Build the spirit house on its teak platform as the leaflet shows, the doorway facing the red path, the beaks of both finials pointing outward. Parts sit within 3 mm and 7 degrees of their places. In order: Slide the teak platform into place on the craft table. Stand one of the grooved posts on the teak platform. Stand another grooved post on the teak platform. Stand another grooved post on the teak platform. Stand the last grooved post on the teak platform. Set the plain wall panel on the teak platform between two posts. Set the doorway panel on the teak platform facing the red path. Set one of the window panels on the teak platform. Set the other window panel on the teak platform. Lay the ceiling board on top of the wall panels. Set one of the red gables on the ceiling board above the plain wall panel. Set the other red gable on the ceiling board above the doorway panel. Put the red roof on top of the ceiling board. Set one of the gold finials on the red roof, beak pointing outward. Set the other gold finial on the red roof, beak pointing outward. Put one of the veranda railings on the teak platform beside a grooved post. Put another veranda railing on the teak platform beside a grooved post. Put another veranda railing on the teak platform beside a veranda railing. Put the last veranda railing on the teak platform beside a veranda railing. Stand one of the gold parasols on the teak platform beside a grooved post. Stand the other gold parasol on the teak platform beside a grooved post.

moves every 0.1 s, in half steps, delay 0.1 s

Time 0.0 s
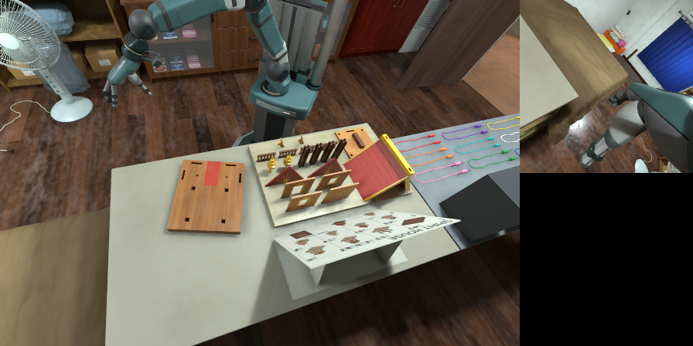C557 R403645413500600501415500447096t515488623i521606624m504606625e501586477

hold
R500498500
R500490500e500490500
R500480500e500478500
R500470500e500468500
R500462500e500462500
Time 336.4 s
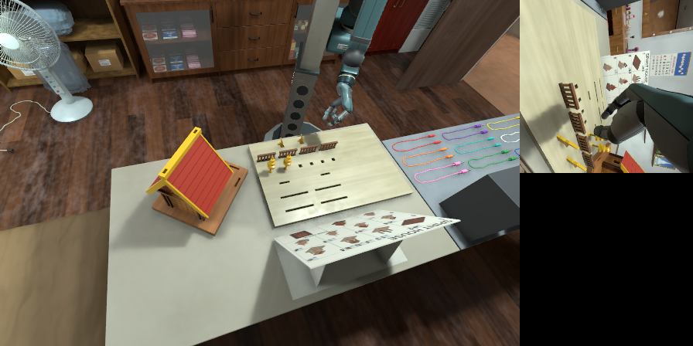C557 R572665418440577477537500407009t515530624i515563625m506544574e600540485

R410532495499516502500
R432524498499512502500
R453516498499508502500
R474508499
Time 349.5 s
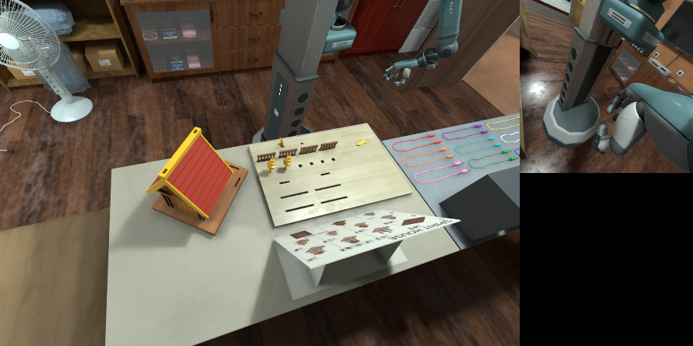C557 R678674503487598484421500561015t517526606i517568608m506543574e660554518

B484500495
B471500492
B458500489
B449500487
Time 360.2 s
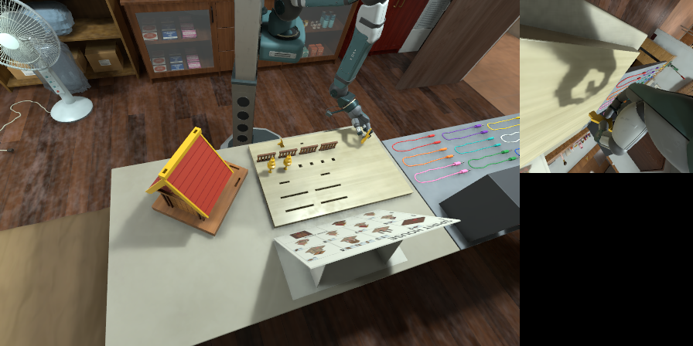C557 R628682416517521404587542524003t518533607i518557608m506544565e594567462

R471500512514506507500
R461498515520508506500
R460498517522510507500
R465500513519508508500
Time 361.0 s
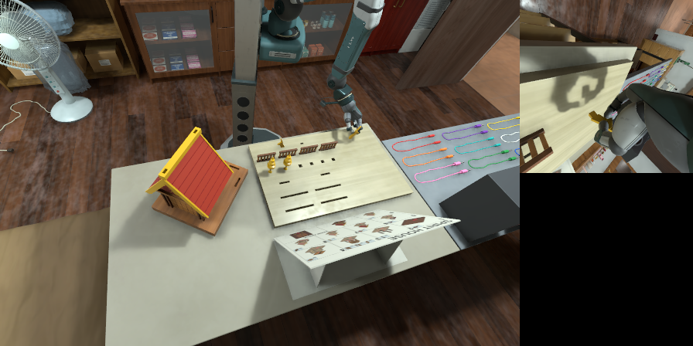C557 R617682421506540408586544525003t518533607i518557608m506544565e588557463

hold
B497500500
B488500501
B476500502
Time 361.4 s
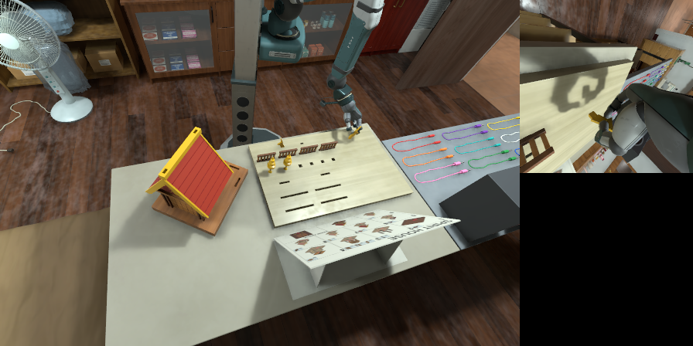C557 R614683421506540408586544525003t518533607i518557608m506544565e586557464

B463500503
B453500504
B445500504
B440500505
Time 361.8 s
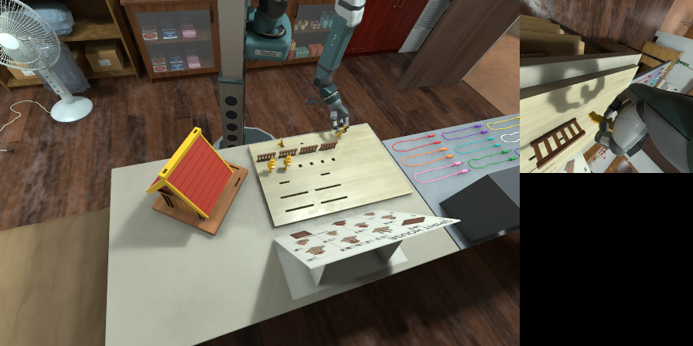C557 R597682422507540408586544526003t518533607i518557608m506544565e567557465

B438500505
B439500505
B441500505
B447500504
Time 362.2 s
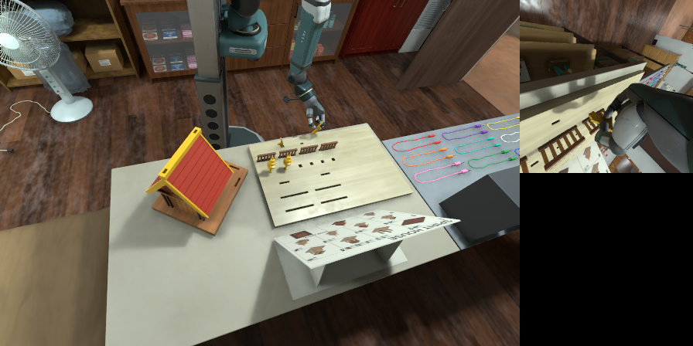C557 R568682425509540409586544527003t518533607i518557608m506544565e541557466

B456500503
B467500503
B480500502
B492500501
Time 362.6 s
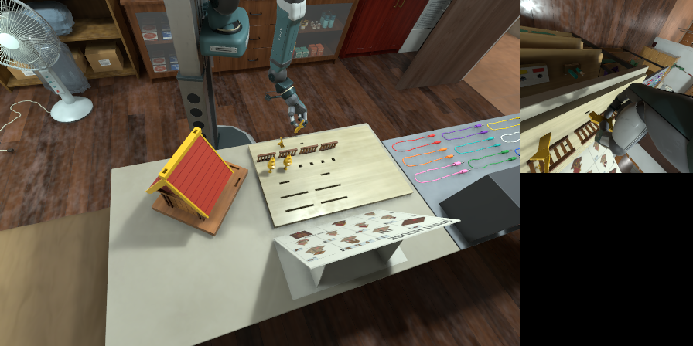C557 R556682425510540409585544528003t518533607i518557608m506544565e526557467

hold
hold
hold
hold
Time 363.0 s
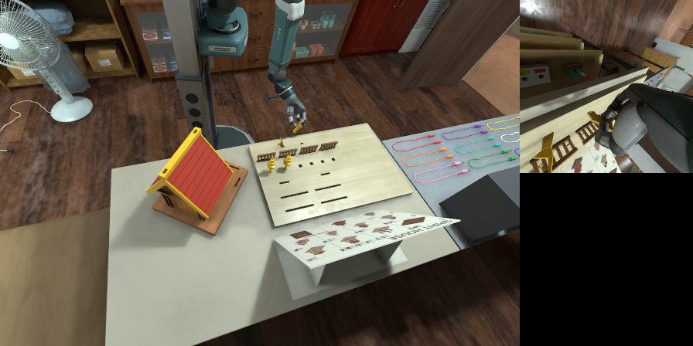C557 R556682425510540409585544528003t518533607i518557608m506544565e526557467

hold
hold
R516504484
R528508468501502498500
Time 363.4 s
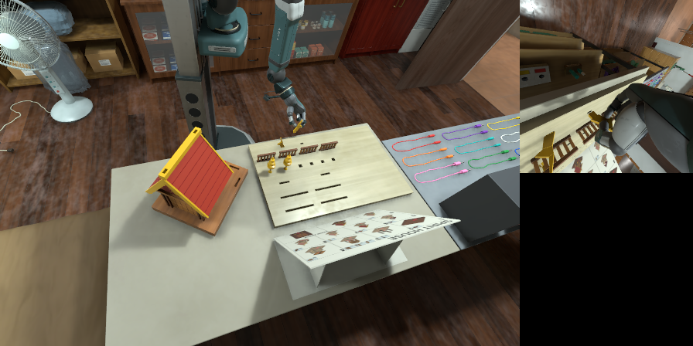C557 R559683423509539409586544528003t518533607i518557608m506544565e526558467

R537510459
R539510459501502498500
R528516473
R512520489
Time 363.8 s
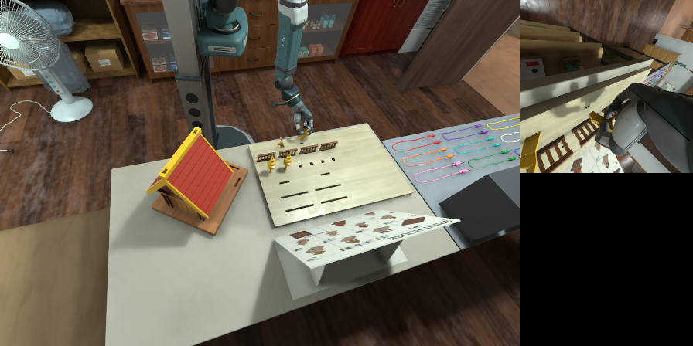C557 R565686416508540409586543527003t518533607i518557608m506544565e527562465

R505514496
hold
hold
R501500503
hold
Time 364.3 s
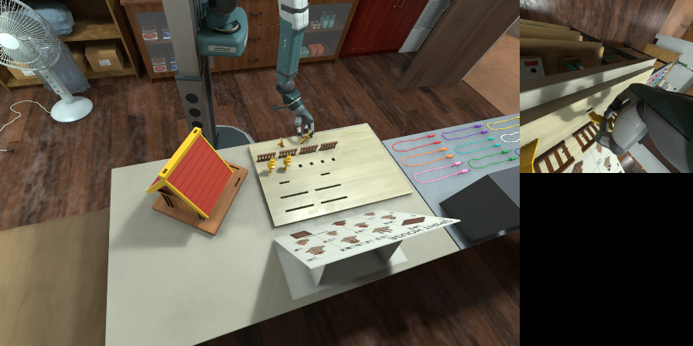C557 R565688416508540409586543527003t518533607i518557608m506544565e528564464

hold
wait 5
R499500502501502498500
R499502504
R501502503499500497500
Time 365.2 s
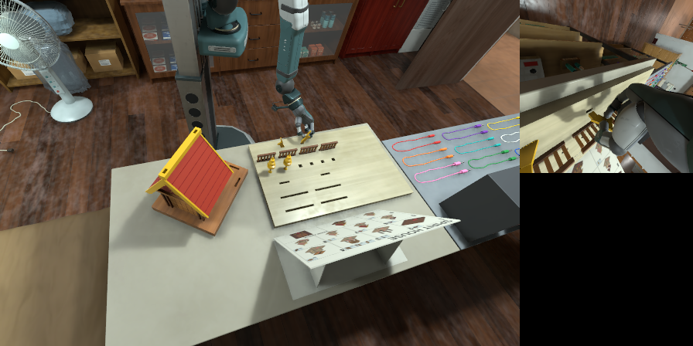C557 R565688416508541409587542527003t518533607i518557608m506544565e528564464

hold
hold
R499504502
R499508502
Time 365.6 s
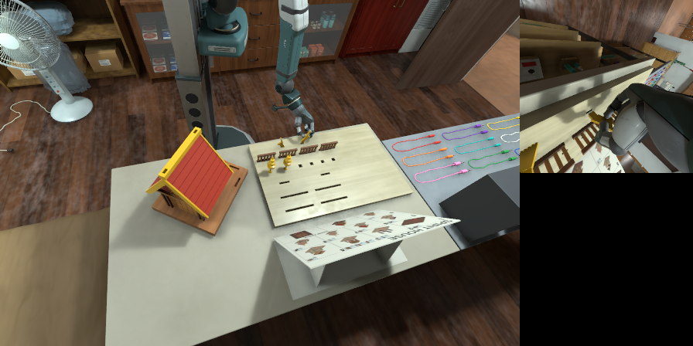C557 R565688416509540409587541526003t518533607i518557608m506544565e528564464

R500510500501502498500
R500510500
R500506500
R500502500
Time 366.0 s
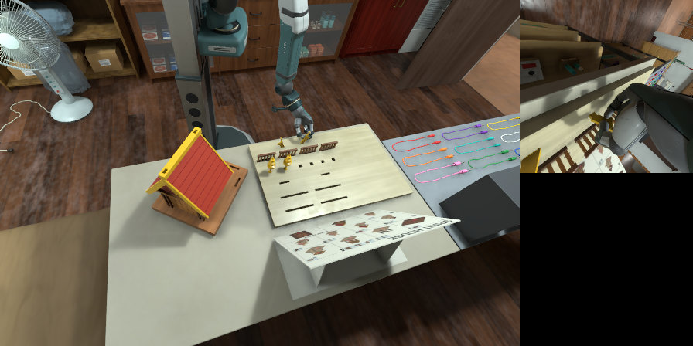C557 R565690416508541409588540526003t518533607i518557608m506544565e529566463

hold
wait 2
R500500500t500502499i501497499
Rt501500500i500499500
Rt500498500i500502500
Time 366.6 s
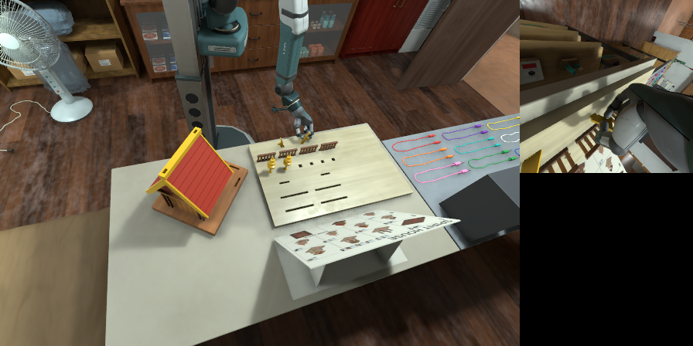C557 R565690416508541409588540526003t518533607i518557609m506544565e529566463

Rt500495501i499505499
Rt499489500i499512499m500500502
Rt499492500i499511500m500499505
Ri499508500m500500506
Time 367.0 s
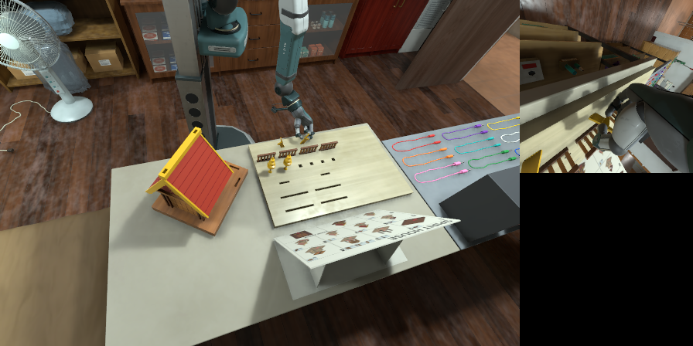C557 R565690416508541409588540526018t517524607i517569608m506544568e529566463

Rm500500506
R499496504m500500505
R499490516500498500500
R498484525500496500500
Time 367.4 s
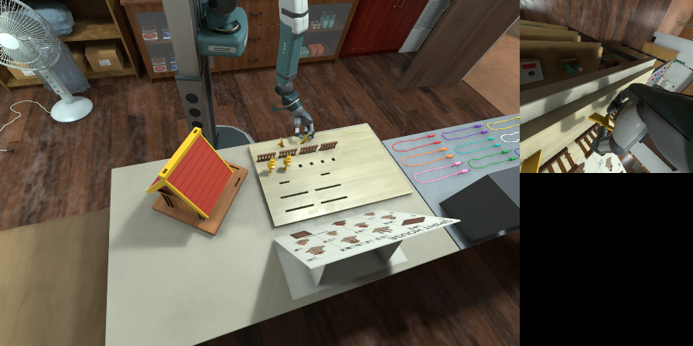C557 R565689418509541409588540527019t517523607i517570608m506544573e529565464

R496482528500496500500
R497482527500496500500
R497484522500496500500
R498490518
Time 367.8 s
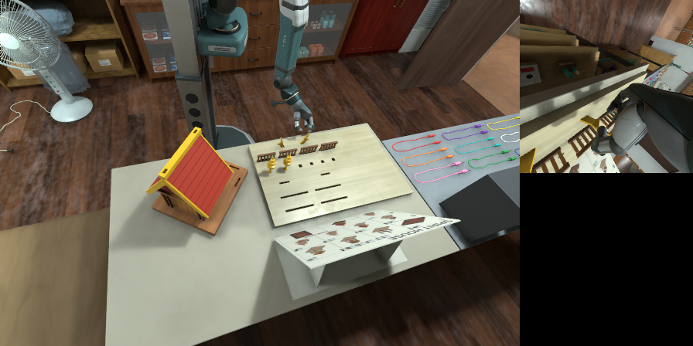C557 R564685424512541409587540529019t517523607i517571608m506544574e529561467

hold
hold
hold
R500488500t501505500i501495500
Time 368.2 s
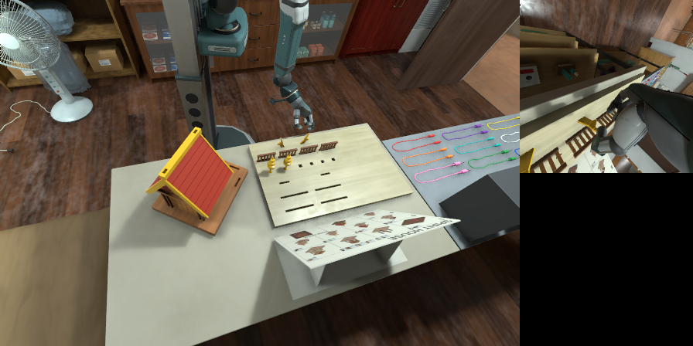C557 R564685425512541409587540530019t517523607i517571608m506544574e529561468

R500478500
R500484500i500495500
Ri500497500
Rt500501500
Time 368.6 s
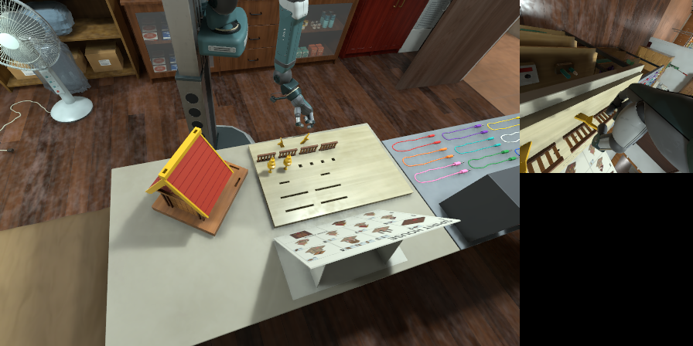C557 R565682425512541409587540530011t518529607i517565608m506544574e528558469

Rt499499500
Rt499498499i500498499
Rt500496503i499502505
Rt501489512i498516515
Rt501475518i496532517
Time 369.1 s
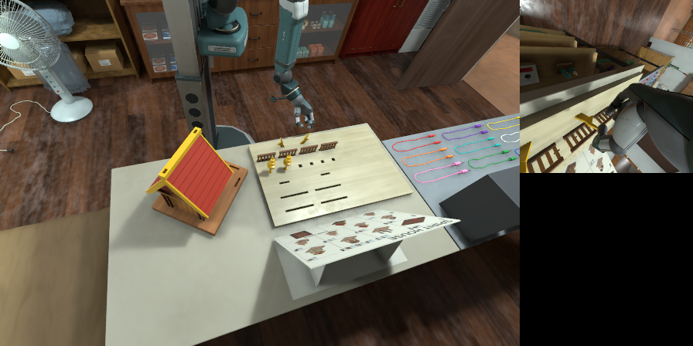C557 R564682425512541409587540530017t518524611i516569615m506544574e528558469

Rt498467513i499536509
Rt499475506
Rt498484499
Rt499493498i501503499
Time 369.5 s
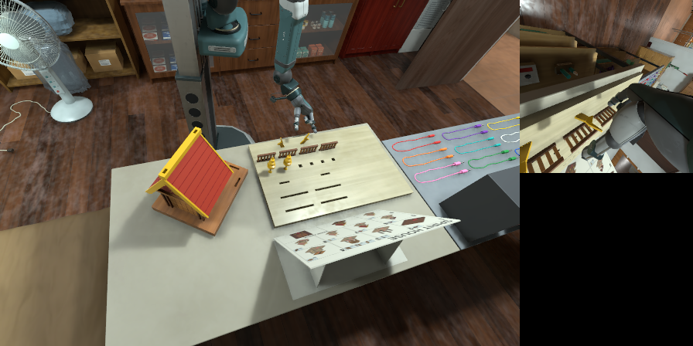C557 R564682425512541409587540530067t517492624i515604624m506544574e528558469

hold
hold
R500474500t499516501i500483501
R496448499500502500500t499517502
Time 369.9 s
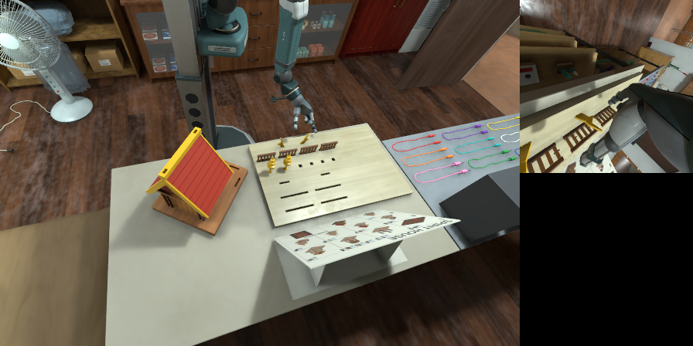C557 R564678424512541409587540530059t516496624i515596625m506544574e527556470

R474442492505510496500t499516501i499485501
R450452481513522492500t500512500i500487500
R437470472515528488500t500512500i500487501
R432490472515530488500t500513500i500488500
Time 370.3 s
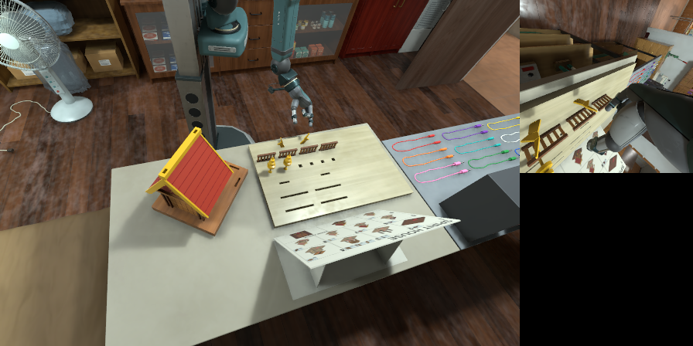C557 R555670421502547412592534520036t515511625i515580625m506544574e518546472

R430500472515532488500t500511500i500488500
R428502471516532487500t500509500i500487500
R428500471514534486500t500509500i500494500
R430500472513532487500t500509500i500494500
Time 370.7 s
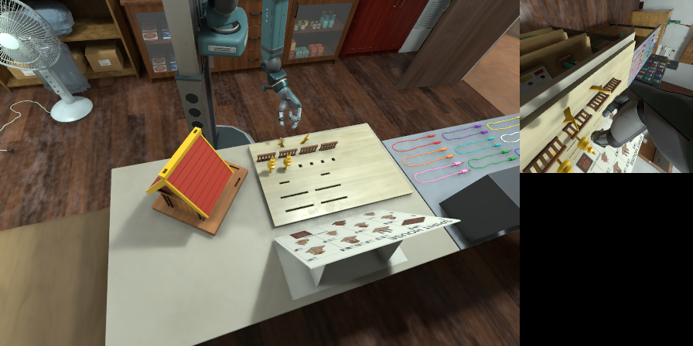C557 R537671415485559421598521498016t515524625i515567626m506544574e510544468

R431502473512532486500t500503499i500494499
R431502473512534486500t500503500i500497500
R430502472512532486500t500503499i500497499
R430502472512534486500t501507499i501495499m500500497
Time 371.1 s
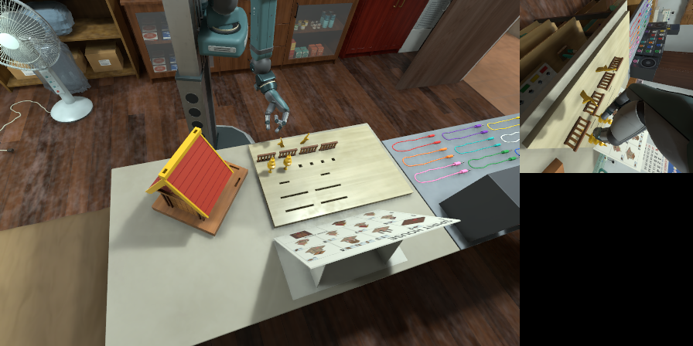C557 R524671411475567430597513478010t515528624i515562625m506544574e502542464

R431502473510534485500t500502500i500501500m500500501
R432500472509532487500m500500501
R431502473509532487500
R433502475507532486500
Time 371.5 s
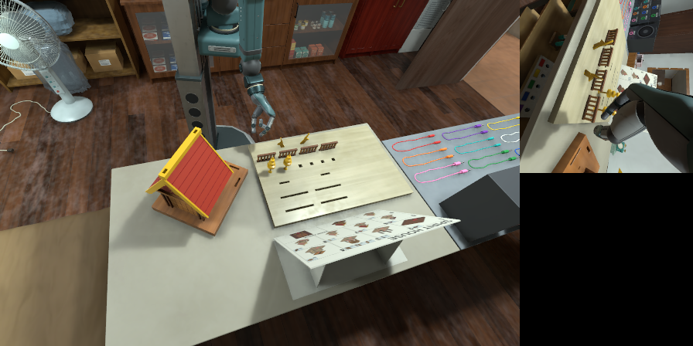C557 R509672406467575443589505455008t515531624i516563625m506544574e494542461

R442500478506528487500t500499500
R454500482505522489500
R473500489502512494500
R489502498501504498500
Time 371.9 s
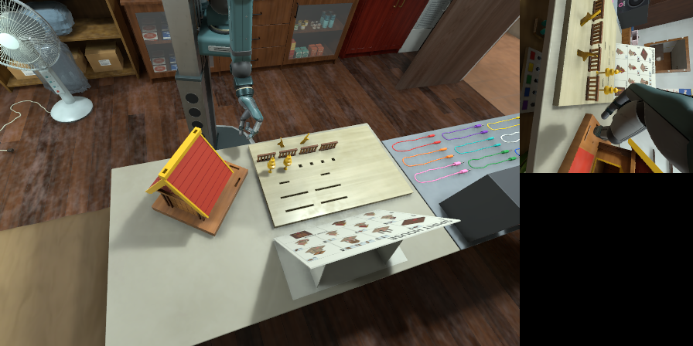C557 R500672403464580451581500441009t515530624i516563625m506544574e489542460

hold
hold
B501500501
B506500504
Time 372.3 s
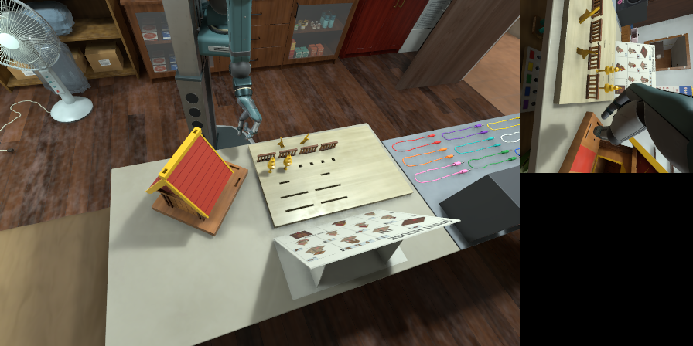C557 R500673403464580452581500441009t515530624i516563625m506544574e489542459

B516500510
B528500517
B540501523
B549501528
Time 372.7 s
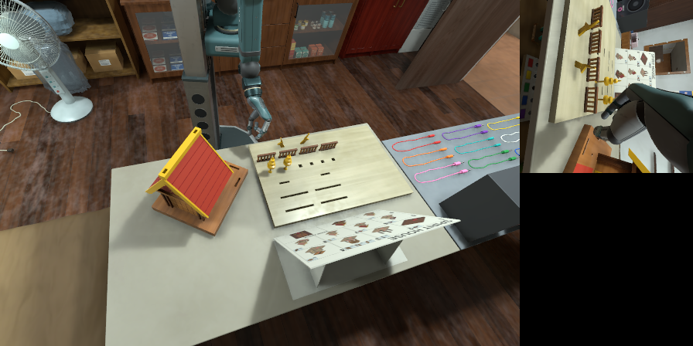C557 R520673406467580450584500446009t515530624i516563625m506544574e503542461

R502500501 B556502532
B560502535
B563502536
B564502536
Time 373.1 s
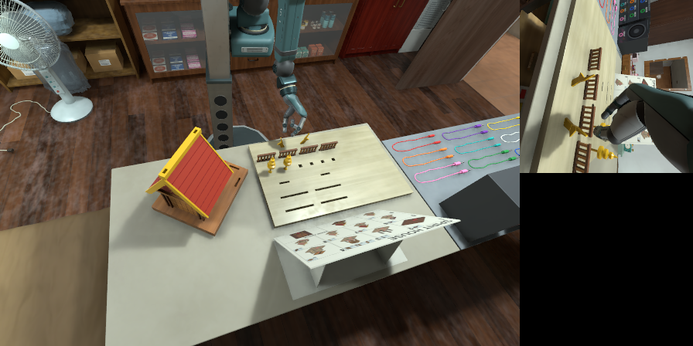C557 R559673414473580446589500455009t515530624i516563625m506544574e535542467

R500498500 B563502536
B559502534
B553502531
B545501526
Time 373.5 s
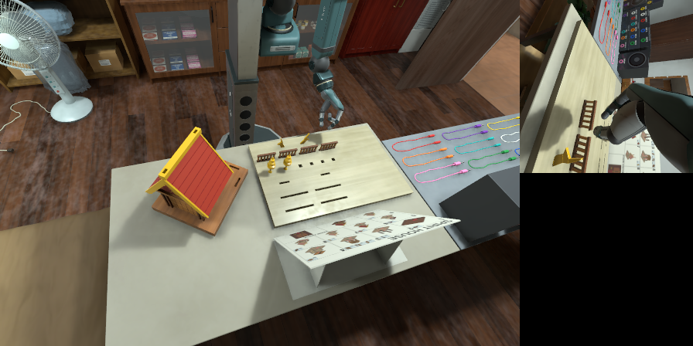C557 R591673425478580444593500463009t515530624i516563625m506544574e565542477

B536501519
B525501514
B513500507
B506500498
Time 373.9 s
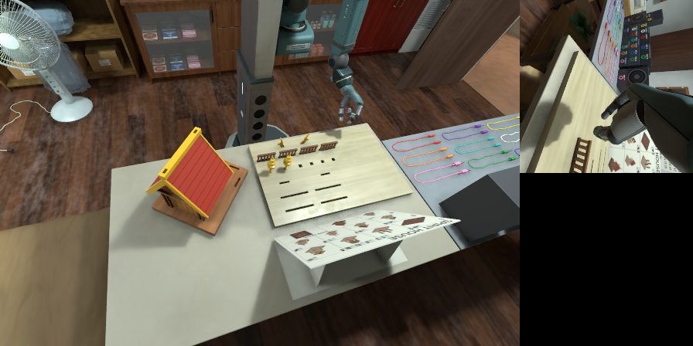C557 R606673432480580443595500467009t515530624i516563625m506544574e579542483

R497500498 B508500486
B517500472
B527499457
R502500501 B536499445
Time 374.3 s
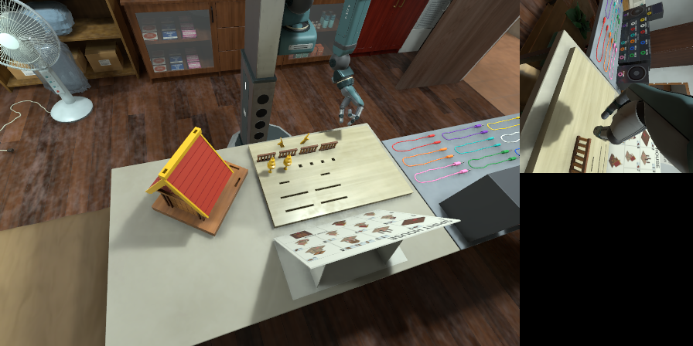C557 R605673427475580445591500458009t515530624i516563625m506544574e582542481

R498500499 B541498436
R501500498500500500500 B544497430
B546497427
R498500499 B546497430
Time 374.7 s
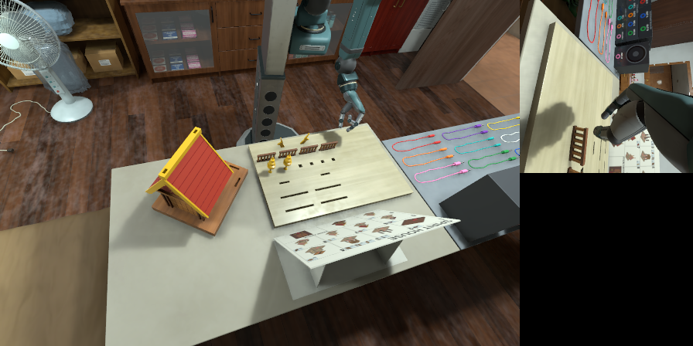C557 R601672418464580452580500440009t515530624i516563625m506544574e590542476

B543497434
B538498441
B532498451
R500500500 B524499463
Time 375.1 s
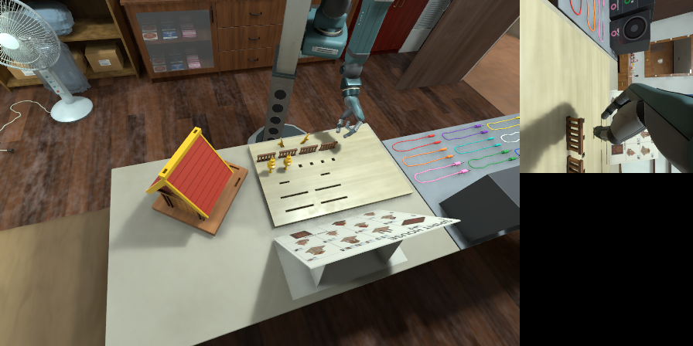C557 R597673412457580458570500428009t515530624i516563625m506544574e596542470

B514499478
R499500502 B505500492
R499500502
hold
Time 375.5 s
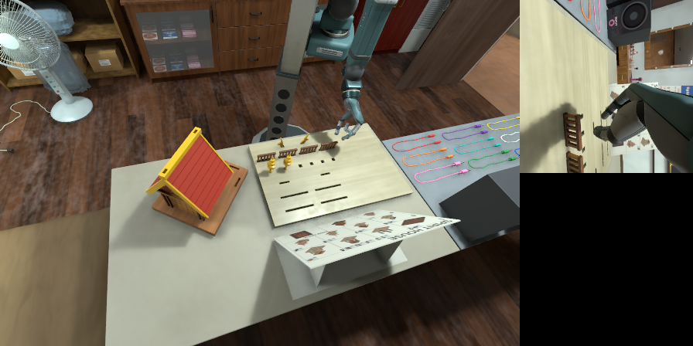C557 R596673410455580460567500426009t515530624i516563625m506544574e597542468

hold
hold
hold
R474500499500506500500
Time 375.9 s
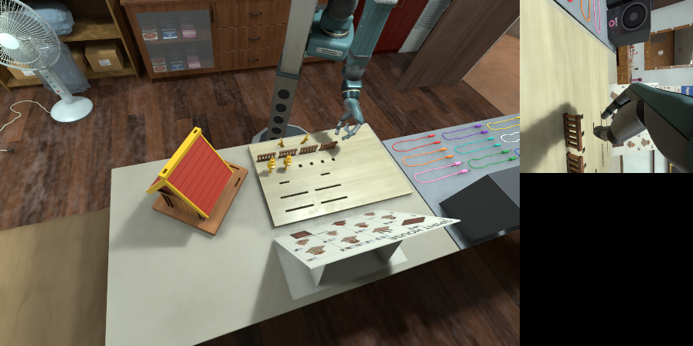C557 R596673410455580460567500426009t515530624i516563625m506544574e597542468

R446502498500514500500
R423502497500520500500
R404502496500524500500
R394502497500526500500
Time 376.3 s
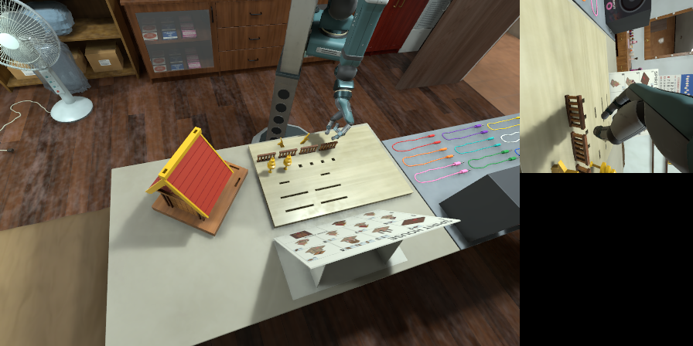C557 R578673410450580468554500416009t515530624i516563625m506544574e589542468

R390502496500526500500
R390504496499526502500
R390504496499524502500
R394502497502522501500
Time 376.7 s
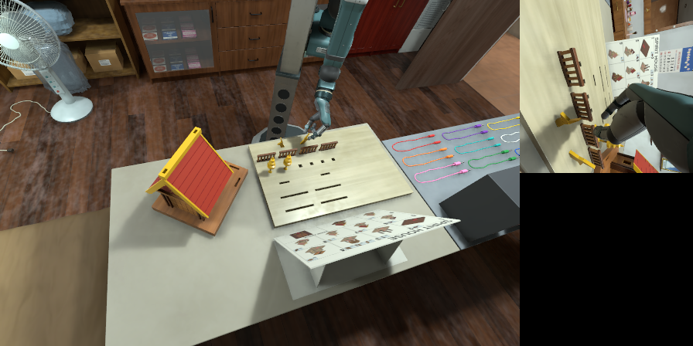C557 R554674409444580477537500407009t515530624i516563625m506544574e578544468

R403502498502520501500
R426502499500516500500
R450500500500510500500
R471500500499506502500
